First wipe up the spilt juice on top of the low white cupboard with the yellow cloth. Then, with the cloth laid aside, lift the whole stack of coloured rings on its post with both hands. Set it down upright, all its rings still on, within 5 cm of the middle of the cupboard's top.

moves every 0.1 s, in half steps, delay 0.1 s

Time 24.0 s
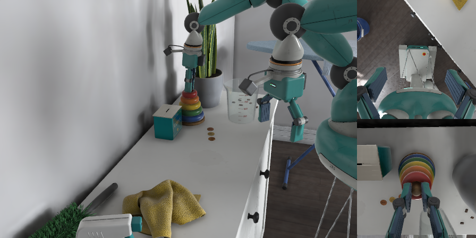C526 R506620576490599503531500595017e580539565 L553594435500600501456499590096e625532429

R502480500 L490518525517480494500
R507484495 L490522531523474493500
R517490482 L489526535525472493500
R528492472500498500500 L489528537525472493500
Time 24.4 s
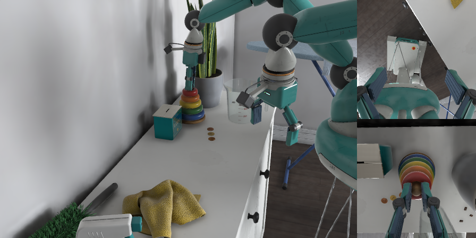C526 R507618575490599503531500595017e581538565 L551599441503599515442490581096e621535428

R540492461500486500500 L489526537525472493500
R541492453500474500500 L489526537525472493500
R534494444500466500500 L489526537523472491500
R523494433498462500500 L489526537523472491500
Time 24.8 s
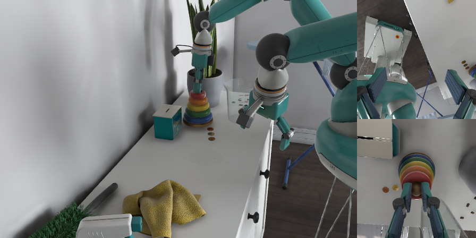C526 R515618566490599502518500598017e587532563 L548606449504594533426480564096e617539427

R511494419498460500500 L487526535525472493500
R502494409500460500500 L487526535525470493500
R497496403500460500500 L487526537525470493500
R495496402500462500500 L489526537525472493500
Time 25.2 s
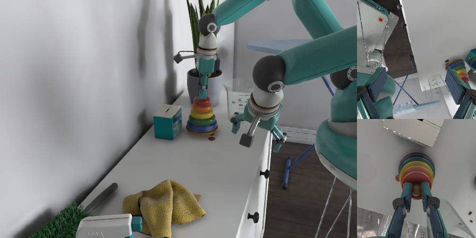C526 R517618549489599499489500599017e588530559 L545612456500587550413476543096e615542425

R497496405500462500500 L487526537525472493500
R499494405498460500500 L487524537525472493500
R499494403498460500500 L489526535525472493500
R496494409500462500500 L487526535525472493500
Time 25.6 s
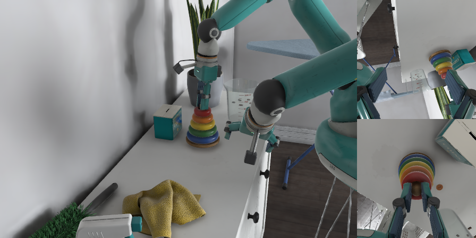C526 R516618528491599496461500592017e585530552 L541618464492576564405475519096e613545423

R498496425500464500500 L487524535523472493500
R499498447498468500500 L487524537523472493500
R502504474498482502500 L487524537525470493500
R501512492500494502527 L487524537525470493500
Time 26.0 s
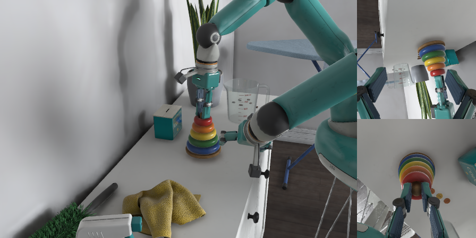C526 R516618513492599494439500580017e581532545 L538624472482565574402479495096e611548423

R502508500 L487524535525472493500
L487526537525472493500
L487524535525472493500
L487524537523472493500
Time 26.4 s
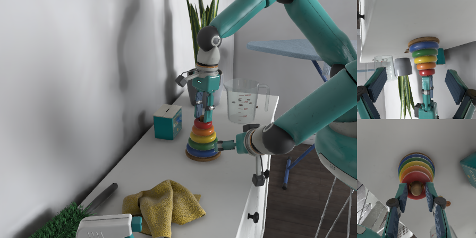C526 R516620513491599494439500579039e580532545 L535630479468552579405487471096e608552423

L485526536523474493500
L483530538521476493500
L480532540515482496500
L478534541508488497500
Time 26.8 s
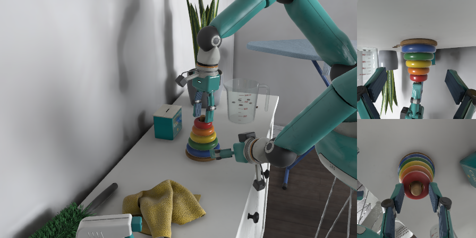C526 R516620513491599494439500579044e580532545 L531636487456541580412498453096e603558426

L475538547506494499500
L473542547
L478538541
L483526532
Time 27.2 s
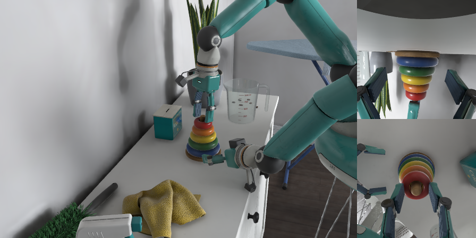C526 R516620513491599494439500579044e580532545 L526646496454539580414501450096e597567433

L491512519
hold
L500498500
hold
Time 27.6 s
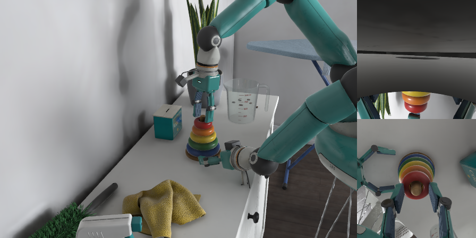C526 R516620513491599494439500579044e580532545 L524648500454539580414500450096e595571436

hold
hold
R504486517498496500532
R509480538498488502500
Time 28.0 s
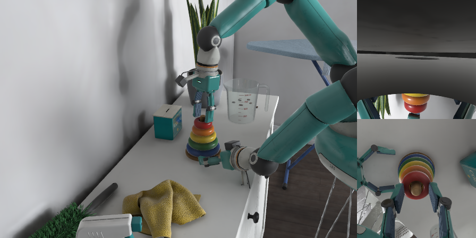C526 R516620513492599494438500579044e580532545 L524649499454539580414500450096e595571436

R513494564494472503500
R515518581489456505500
R513536581489448507500
R513546568489446509500
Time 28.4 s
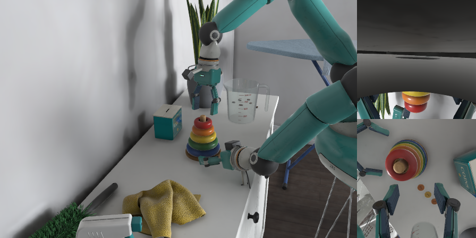C526 R518621527491599486422502562068e584530552 L524649499454539580414500450096e595571436

R510556544489444509500
R507566521489446509500
R502568502491456507500
R499560492493470505500 L500498502
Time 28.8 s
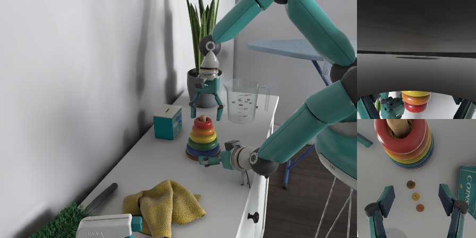C526 R519634535494596474404501528076e582534559 L524649499454539580414500450096e595571436

R498554484497482504500 L497500510
R499550480500492502500 L494504517
R497544479500498500500 L489506521
R498536484 L489504519
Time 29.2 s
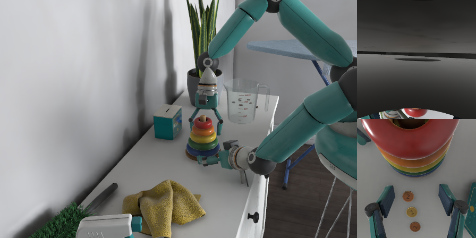C526 R519646532495596471401500517076e574541559 L523650502454539580414500450096e595573438

R499520492 L494502511
hold
hold
hold
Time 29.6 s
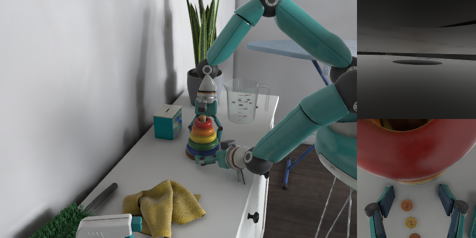C526 R519651530495596471401500517076e571544558 L521650504454539580414500450096e594575440

hold
hold
R501500494 L499500506
R500504488 L496504512
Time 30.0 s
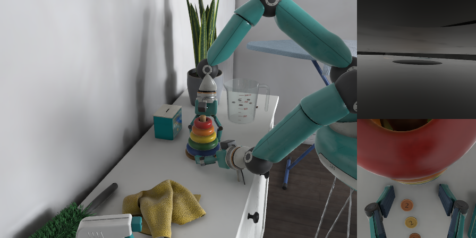C526 R519650530495596471401500517076e571544558 L521650504454539580414500450096e594574440

R498506486 L494506513
R498504486 L494504511
R500500488 L494500511
R502500488 L496500512
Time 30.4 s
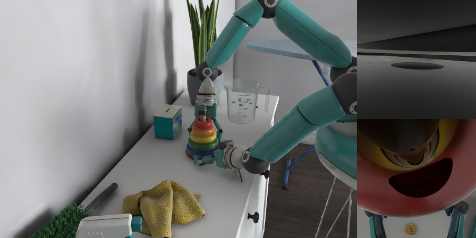C526 R518652527495596471401500517076e570545557 L520652506454539580414500450096e593576442

R503500490 L498500514
R504500488 L500500516
R504500488498498500495 L502500516500502500492
hold
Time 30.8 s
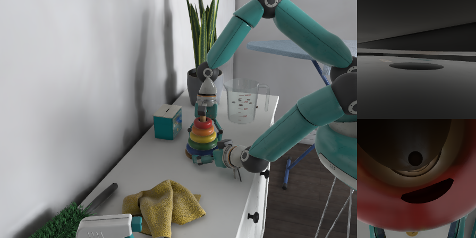C526 R518652526495596472402500518078e570545556 L519652507452539579414500448096e593577443

R504500488498498500492 L502500514
hold
hold
R504500488498496500504
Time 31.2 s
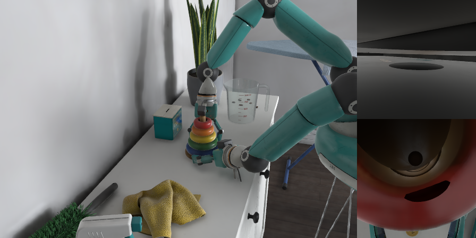C526 R518652526495596472402500518077e570545556 L519652507452539579414500448096e593577443

R504496488 L502494514
R504484488 L502484514
R504470488498498500500 L502468516
R506456489 L504454517
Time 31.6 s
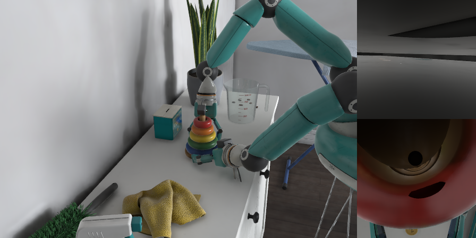C526 R518650526495596472402500517076e571544556 L519650507453539579414500448096e593576443

R506446489 L504444517
R506438489 L504436517
R504440488 L502438516
R506450489 L504450517
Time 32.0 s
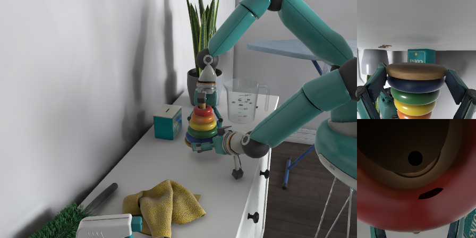C526 R518639526495596472402500518076e575539556 L519639507452540579415500448096e596568442

R506468489 L504468517
R504484488 L502484516
L502492516
hold
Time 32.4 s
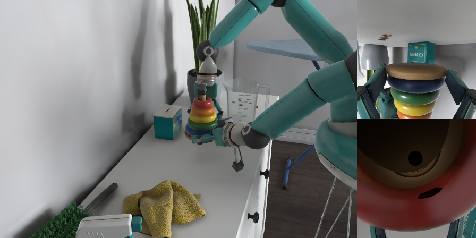C526 R518634526495596473402500518076e578536556 L519634507452540579414500448096e598564442

hold
R492496473 L490496499
R476496456 L474496482
R462496438 L461496464
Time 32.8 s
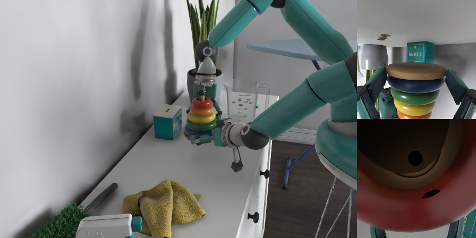C526 R516634524495596472402500518076e577537555 L517634505453539579414500448096e597564441

R455498429 L454498455
R457504431 L455504457
R464514440 L462514467
R476526456 L476526485
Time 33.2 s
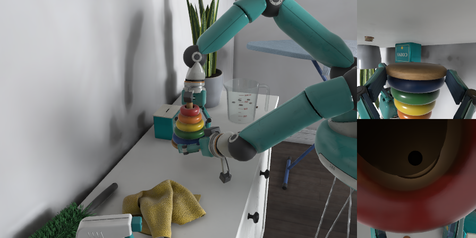C526 R507635513495596473402500518075e570542548 L508635493453539579414500449096e595572436

R488538470 L488538498
R499546482 L497548508
R502550486 L500550514
R504540488 L502542516500502500500
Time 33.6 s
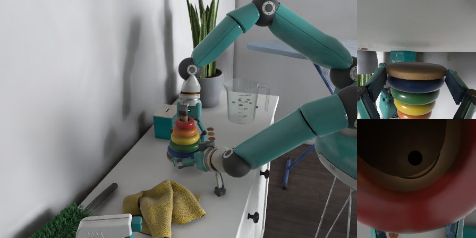C526 R504645509495596473402500518075e564548545 L505644489453539579414500449096e593581435

R506528489 L504528517
R506518489 L504518517
R505514491 L504514517
L504508517
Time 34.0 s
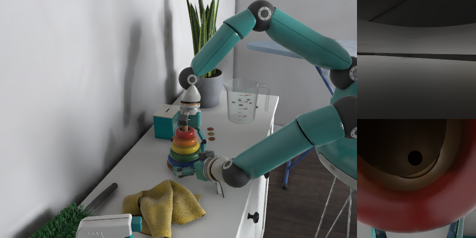C526 R504651509495596472402500518075e562552545 L505651489453540579414500448096e592587435

R505500491498498500513 L504500515500502500510
R505500497498498500500 L507500507500502500500
R501498504 L508498499
R501498506 L508498499
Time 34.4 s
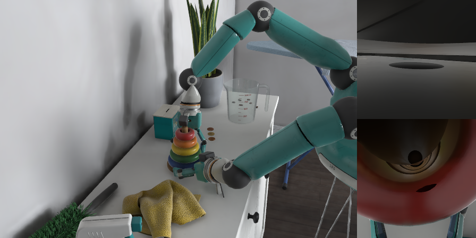C526 R504651509495596472402500517073e562553545 L505651489453539579414500448096e592588435

hold
hold
hold
hold
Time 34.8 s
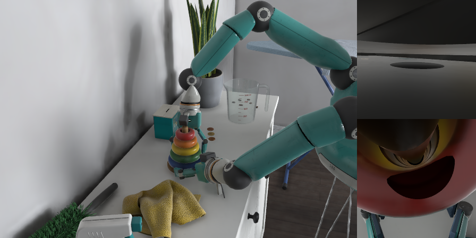C526 R504652510495596471401500517087e562553545 L506651489453539579414500449096e592587435

hold
hold
hold
hold
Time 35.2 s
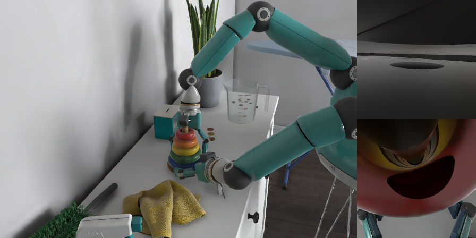C526 R504652510495596471401500517088e562553545 L506651489453539579414500449096e592587435

hold
hold
R504492517 L510494487
R510486532 L520490474
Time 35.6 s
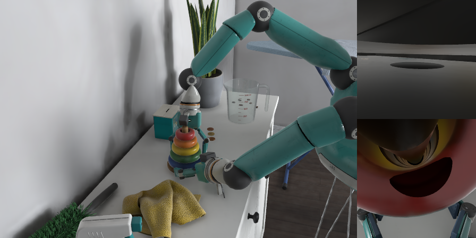C526 R504652510495596471401500517088e562553545 L506651489453539579414500449096e592587435

R521472535 L524474469
R532458533 L530462472
R546440533 L541444469
R556426536 L549432464
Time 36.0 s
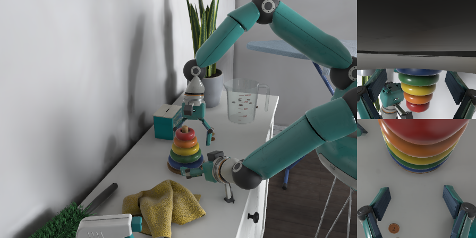C526 R509645517495596471401500517088e566548550 L511646483453539579414500449096e594580430

R562420537 L554424463
R562420537 L554424463
R558426536 L549428466
R552432533 L545434470
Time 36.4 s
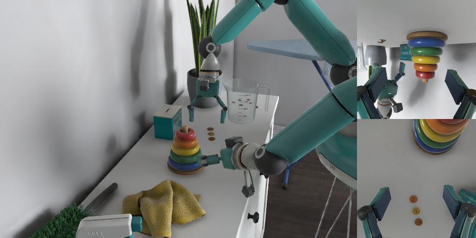C526 R521629525495596471401500517088e580534555 L522631475453539579414500449096e602562422

R541446524 L536448477
R528462516 L525464483
R513482508 L511482491
R503494505
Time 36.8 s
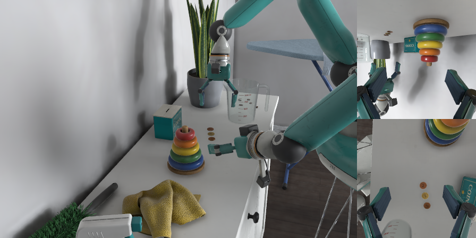C526 R529619530495596471401500517088e592527558 L529622470453539579414500449096e610552418

hold
hold
hold
L502498502
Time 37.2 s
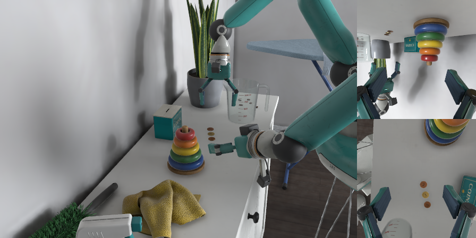C526 R529619530495596471401500517088e593527559 L529621470453539579414500449096e611551418

hold
hold
hold
hold
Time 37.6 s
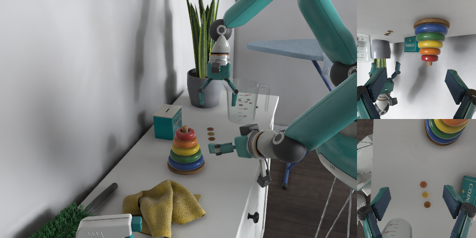C526 R529619530495596471401500517088e593527559 L529622470453539579414500449096e610551418

hold
hold
hold
hold
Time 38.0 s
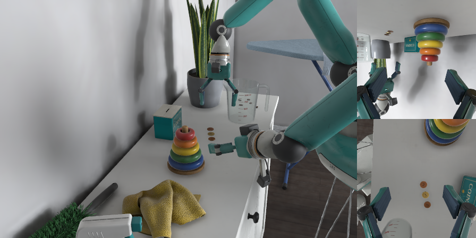C526 R529619530495596471401500517088e593527559 L529622470453539579414500449096e610551418

hold
hold
hold
hold
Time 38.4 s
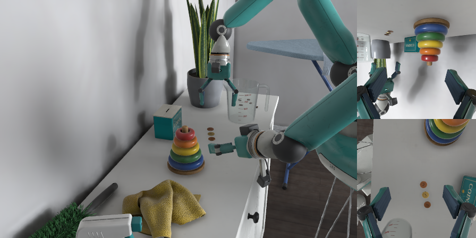C526 R529619530495596471401500517088e593527559 L529622470453539579414500449096e610551418

done
